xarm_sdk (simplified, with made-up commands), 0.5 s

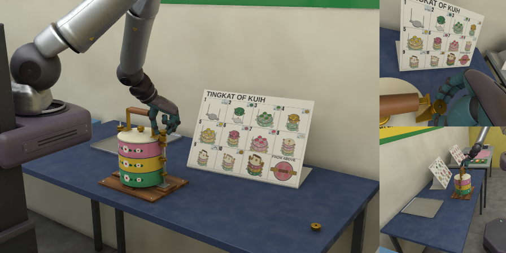R 474 -34 210, 9 16 -98, 85 -52 -1, 21, tips 14 27 124, 24 62 125, 6 63 125, -10 40 58, -21 40 53. Base. Camera -583 -958 659, 76 58 -30, 61 -79 -1
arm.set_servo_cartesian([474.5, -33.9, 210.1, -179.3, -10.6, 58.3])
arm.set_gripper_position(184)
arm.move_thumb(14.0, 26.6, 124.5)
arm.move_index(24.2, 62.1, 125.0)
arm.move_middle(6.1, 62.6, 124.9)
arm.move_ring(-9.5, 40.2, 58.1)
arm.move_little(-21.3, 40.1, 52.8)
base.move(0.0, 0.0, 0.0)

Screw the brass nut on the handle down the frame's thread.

arm.set_servo_cartesian([472.2, -32.5, 210.3, -179.8, -9.9, 24.6])
arm.set_gripper_position(51)
arm.move_thumb(17.2, 39.9, 121.4)
arm.move_index(23.4, 58.1, 123.6)
arm.move_middle(6.0, 59.1, 123.5)
arm.move_ring(-10.5, 41.4, 57.0)
arm.move_little(-21.2, 40.9, 52.0)
base.move(0.1, 0.0, 0.0)
